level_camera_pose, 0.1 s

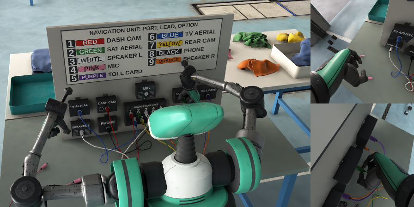R 173 1091 1582, -46 87 17, 88 42 23, 6, tips 17 32 106, 18 61 108, 7 45 63, -10 43 56, -22 42 51. L -348 1024 1244, 36 91 20, 87 -26 -41, 10, tips 17 -29 106, 17 -65 108, 6 -44 74, -10 -40 66, -22 -40 59. Base. Camera 1272, 2 57 82, 100 -3 0
R543773646454587517588542523006t500500500i500500500m500500500r500500500l500500500 L413756561536591520587474459010t500500500i500500500m500500500r500500500l500500500 B500500500

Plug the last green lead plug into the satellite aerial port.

R543773646454587518588542523012t500497500i499505500m500498507r500499504l500499504 L413756561536591520587474459011i500499501
